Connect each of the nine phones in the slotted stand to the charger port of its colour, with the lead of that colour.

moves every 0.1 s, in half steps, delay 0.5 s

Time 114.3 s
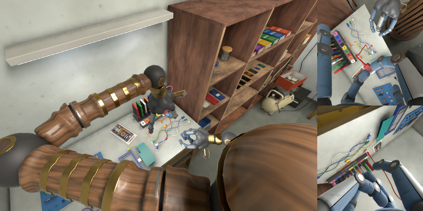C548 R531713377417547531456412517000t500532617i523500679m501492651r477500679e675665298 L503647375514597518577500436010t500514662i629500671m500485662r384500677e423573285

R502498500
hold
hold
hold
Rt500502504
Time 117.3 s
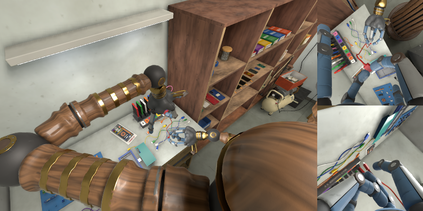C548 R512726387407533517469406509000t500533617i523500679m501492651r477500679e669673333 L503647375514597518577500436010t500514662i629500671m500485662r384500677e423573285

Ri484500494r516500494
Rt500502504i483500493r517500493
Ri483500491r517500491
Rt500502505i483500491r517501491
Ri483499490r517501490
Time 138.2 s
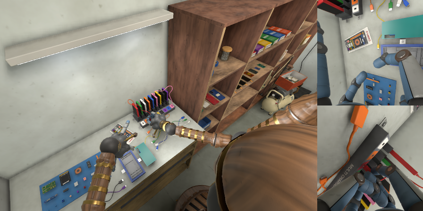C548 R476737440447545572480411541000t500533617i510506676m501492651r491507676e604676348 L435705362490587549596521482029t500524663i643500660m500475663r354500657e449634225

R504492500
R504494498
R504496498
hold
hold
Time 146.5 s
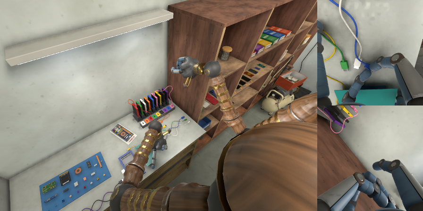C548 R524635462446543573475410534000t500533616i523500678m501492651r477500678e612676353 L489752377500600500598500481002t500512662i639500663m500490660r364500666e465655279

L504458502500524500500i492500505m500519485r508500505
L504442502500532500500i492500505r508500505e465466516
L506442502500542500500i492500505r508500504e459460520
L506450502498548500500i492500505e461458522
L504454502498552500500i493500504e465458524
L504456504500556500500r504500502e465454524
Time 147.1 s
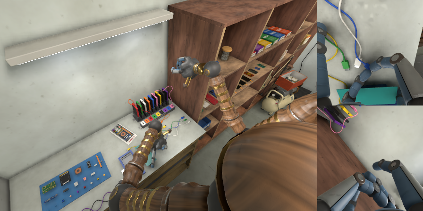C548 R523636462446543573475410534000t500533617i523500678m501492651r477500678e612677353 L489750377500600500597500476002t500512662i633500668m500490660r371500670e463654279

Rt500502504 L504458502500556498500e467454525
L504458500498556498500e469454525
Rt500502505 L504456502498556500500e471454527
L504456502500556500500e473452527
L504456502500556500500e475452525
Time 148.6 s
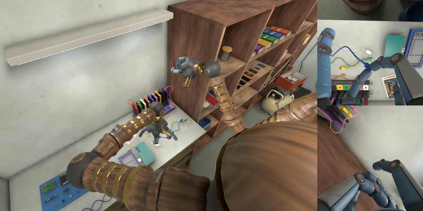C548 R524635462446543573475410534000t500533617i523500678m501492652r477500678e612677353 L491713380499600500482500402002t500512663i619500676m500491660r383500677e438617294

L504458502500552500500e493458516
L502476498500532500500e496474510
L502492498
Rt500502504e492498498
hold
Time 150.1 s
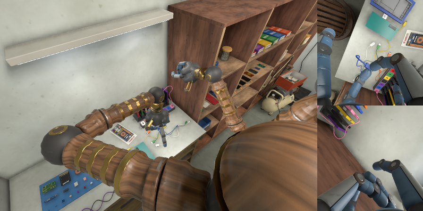C548 R524641454443543570473410533000t500533616i523500678m501492651r477500678e617679345 L492690382500600500404500472002t500512663i619500676m500491660r383500677e431590302

R504560416500486500500e569488445 L502466498
R506558416500486500500 L502472498
R506558418498486500500 L502478498
R506558418498488500500 L502480498
R506560418500488498500 L502482500
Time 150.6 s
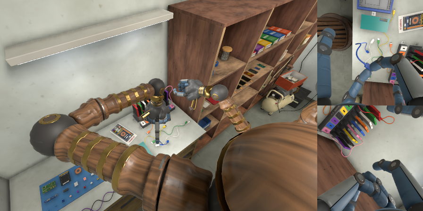C548 R525658431436544563468410531000t500533617i523500678m501492651r477500678e637680326 L493678382500600500400500503002t500512663i619500676m500491660r383500677e430580304

R506560416500486500500 L502482500
R506558418498486500500t500502504 L502482498
R506558418498486498500 L502482498
R504558418500486500500t500502505 L502482500
R504560418498486500500 L502480500
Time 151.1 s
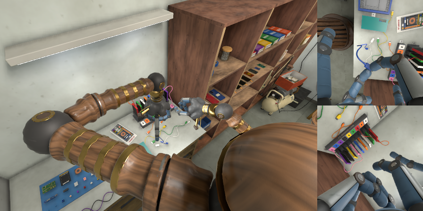C548 R526674408429545554464411527000t500533617i523500678m501492651r477500678e656675311 L493671382500600500400500503002t500512663i619500676m500491660r383500677e429576303

R500558420498488500500 L502476498
R483556427500490500500 L502468498
R467556432500494500500 L502456498e498472498
R449554442 L502444498e498462498
R440550449 L502440498
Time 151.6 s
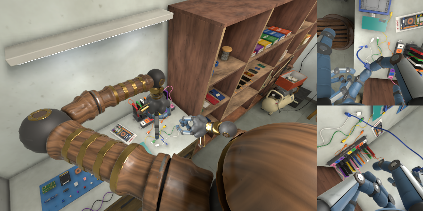C548 R526691385423546544460411523000t500533617i523500678m501492651r477500678e671668302 L493666382500600500400500503002t500512663i619500676m500491660r383500677e429574303

R450540460t500502504 L502450500
R465524472 L502464500
R485512485t500502505 L504482498
R500502496498498500500
hold
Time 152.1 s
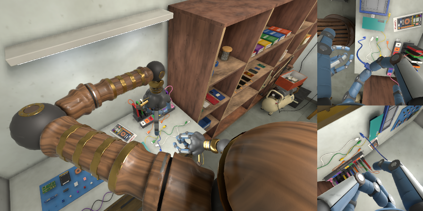C548 R519707366420546539459411520000t500532617i523500678m501492652r477500678e670665296 L493656382500600500400500503002t500512663i619500676m500491660r383500677e429567302

hold
hold
hold
L500500498
R502498498t500502504
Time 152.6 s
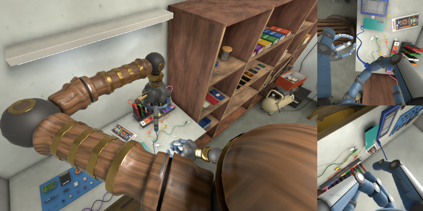C548 R511713359420546538458411520000t500533617i523500678m501492651r477500678e663667293 L492648382500600500400500503002t500512663i619500676m500491660r383500677e428563302

hold
Rt500502505
hold
hold
hold
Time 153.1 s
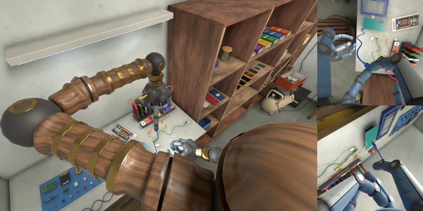C548 R511713360420547538458412521000t500533617i523500678m501492652r477500678e663667294 L492648382500600500400500503002t500512663i619500676m500491660r383500677e428563302

hold
hold
hold
Rt500502504
hold
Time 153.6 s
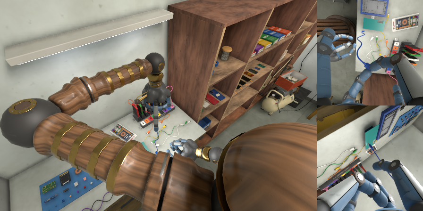C548 R511713359420547538458412521000t500533616i523500678m501492651r477500678e663667294 L492648382500600500400500503002t500512663i619500676m500491660r383500677e428564302

Rt500502505
hold
hold
hold
hold
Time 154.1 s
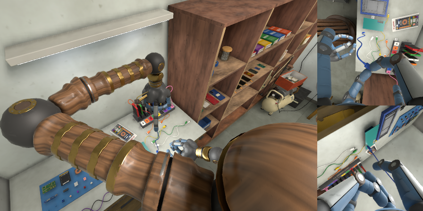C548 R511713359420547538458412521000t500533617i523500678m501492651r477500678e663667294 L492648382500600500400500503002t500512663i619500676m500491660r383500677e428564302

hold
hold
Rt500502504
hold
Rt500502505
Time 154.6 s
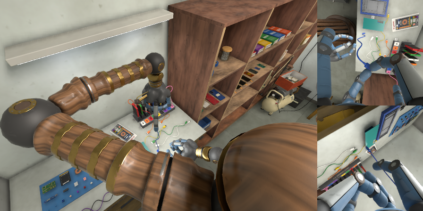C548 R511713359420547538458412521000t500533616i523500678m501492651r477500678e663667294 L492648382500600500400500503002t500512663i619500676m500491660r383500677e428564302

hold
hold
hold
hold
hold
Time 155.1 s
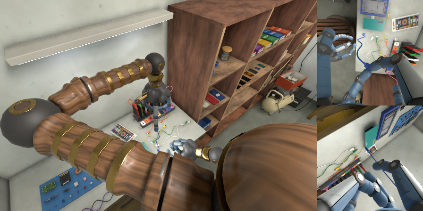C548 R511713359420547538458412521000t500533617i523500678m501492651r477500678e663667294 L492648382500600500400500503002t500512663i619500676m500491660r383500677e428564302

hold
Rt500502504
hold
Rt500502505
Re501504512
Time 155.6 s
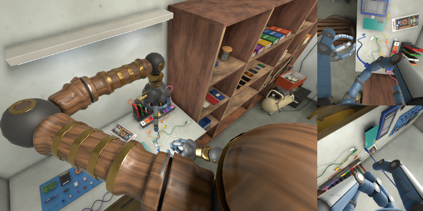C548 R511713359420547538458412521000t500533617i523500678m501492651r477500678e663667294 L492648382500600500400500503002t500512663i619500676m500491660r383500677e428564302

Re507508524
Re509508530
Re509508530
Re509508530
Re509508530
Rt500502504e507506532
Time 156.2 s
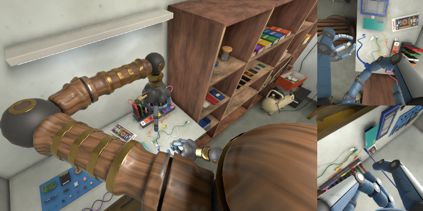C548 R511713359420547538458412521000t500533617i523500678m501492651r477500678e664668294 L492648382500600500400500503002t500512663i619500676m500491660r383500677e428564302

Re507506532
Rt500502505e507506532
Re505506532
Re504506534
Re504506534
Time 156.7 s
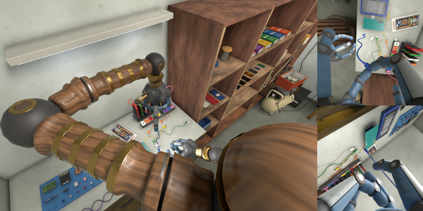C548 R511713360420547538458412521000t500533617i523500678m501492652r477500678e667669302 L492648382500600500400500503002t500512663i619500676m500491660r383500677e428564302

Re504506534
R500502498502502500500e499504528
R494510496502508502500e486506505
R486518493504514504500t500502504e471508483
R476526491506522504500e455512474
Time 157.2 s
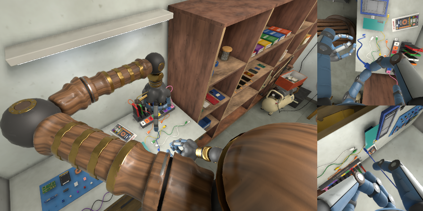C548 R511713360420547538458412521000t500533616i523500678m501492651r477500678e669671310 L492648382500600500400500503002t500512663i619500676m500491660r383500677e428564302

R470532489508526506500t500502505e445514483
R466532488508528508500e436516495
R466534490508528508500
R468528501506522506500
R471522513504514504500
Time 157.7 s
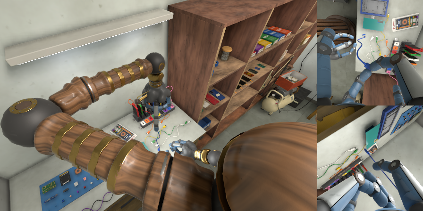C548 R509715359422545543461411521000t500533617i523500678m501492651r477500678e667672313 L492648382500600500400500503002t500512663i619500676m500491660r383500677e428564302

R473518521
R475516525
R481512521t500502504
R487508515
R494504510t500502505
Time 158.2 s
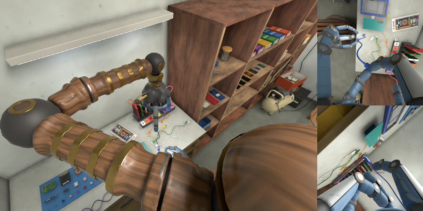C548 R500724358432536564472407523000t500533616i523500678m501492651r477500678e650676313 L492648382500600500400500503002t500512663i619500676m500491660r383500677e428564302

hold
hold
Ri495500500r505500500
Ri485500496r515500496
Ri485500495r516500495
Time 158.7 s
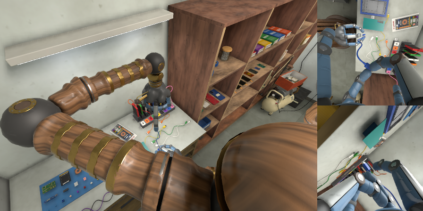C548 R493728364434535566474406524000t500533617i523500678m501492651r477500678e642678317 L492648382500600500400500503002t500512663i619500676m500491660r383500677e428563302

Ri483500493r517500493
Rt500502504i484500492r516500492
Ri483500490r518500489
Rt500502505i483500490
hold
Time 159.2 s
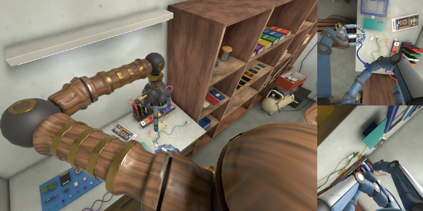C548 R493729364433536566473407524000t500533617i518500678m501492651r482500678e641678318 L492648382500600500400500503002t500512663i619500676m500491660r383500677e428563302

hold
R506496510 L502500502500494496500
R509494522498502500500 L498504504498488492500
R512492539496504500500 L492506508495480486500
R516490553494504498500 L489508512493470480500e493530484
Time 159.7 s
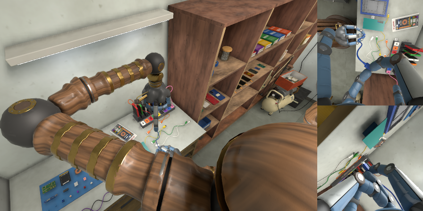C548 R493729364433536566473407524000t500533617i510500676m501492651r490500676e641678318 L492648382500600500400500503002t500512663i619500676m500491660r383500677e428563302

R519490567494506498500 L485512515491462474500e491540476
R522486579494506498500 L481514515489458469500e491554470
R524486581492506496500 L481516515487454467500e493558470
R524486583492506496500 L481518515490454465500e495558468
R524486583494508496500 L481516515489454467500
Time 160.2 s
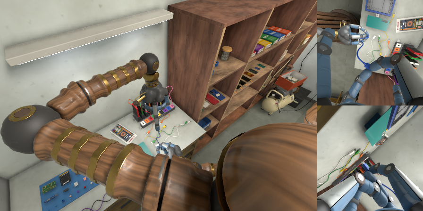C548 R495727371435537566473407526000t500532617i510500676m501492652r490500676e642678317 L491649383509600498401509491002t500512663i619500676m500491660r383500677e427567300

R524484581494508498500 L481514515489454467500
R524484581492506498500 L483516513489454467500
R524484583492506496500 L483518513489454467500e504558464
R524486583494506496500 L487520521489454467500e507558470
R524490581494506498500 L491524530489454467500e511560476
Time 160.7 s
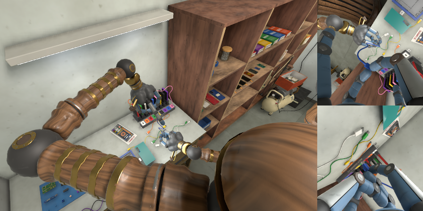C548 R500725393440544567472410534000t500533616i510500676m501492651r490500676e642678318 L486654388540592498420533450002t500512663i619500676m500491660r383500677e426580292

R524494581494506498500 L500530540489454467500
R524494581496504498500 L506534550489454467500
R524498579496504498500 L511538561489454467500
R524498579 L515540567491454470500e530566507
R524500579498502500500 L517542569491452470500e532562509
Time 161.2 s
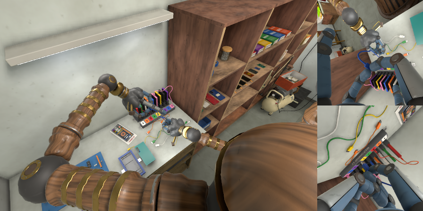C548 R506721416446550567471414541000t500533617i510500676m501492652r490500676e638679322 L481658394564575512463545419002t500512663i619500676m500491660r383500677e426596282

R522500579498502500500 L517544569489452467500e536566510
R521504575498502498500 L517544563489452467500e538568506
R517510573498502498500 L517544557491452468500e540566500
R511516571498502500500 L514544549491452470500
R505522564498502500500 L510546537489454469500
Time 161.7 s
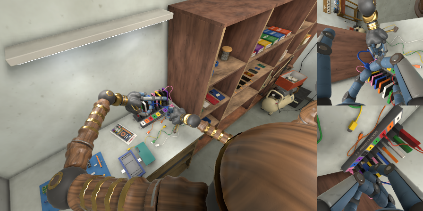C548 R512721438449554567471416545000t500533616i510500676m501492651r490500676e633680328 L483668410575556536515539409002t500512663i619500676m500491660r383500677e433614281

R499526556 L507542524491458474500
R496526544 L505534516493464478500
R497520530 L504524508497474484500
R499512518 L504516502498484490500
R502506508 L502506500498492496500
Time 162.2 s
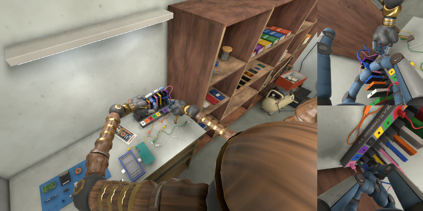C548 R515724459450555567471417547000t500533617i510500676m501492652r490500676e625680337 L486680427567538563562516424002t500512663i619500676m500491660r383500677e442631281

hold
hold
hold
hold
hold
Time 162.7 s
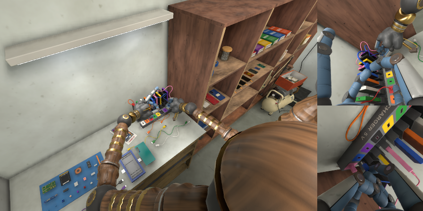C548 R514730469451556567471417548000t500533617i510500676m501492651r490500676e619679344 L485688431556531577581500441002t500512663i619500676m500491660r383500677e450642275

L504498498e498498506
Le498498506
L504498500
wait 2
R502508500500502500500 L502498498
R500518498500504502500
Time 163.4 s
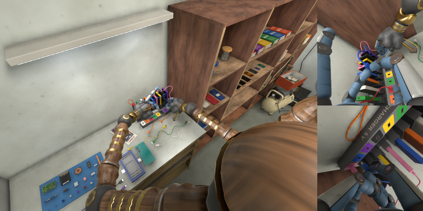C548 R514731469451556567471417548000t500533617i510500676m501492651r490500676e618679344 L486688431556532577581500441002t500512663i619500676m500491660r383500677e450642275

R500518498
R502512498500502500500
R504510498
R504510498
R504512498
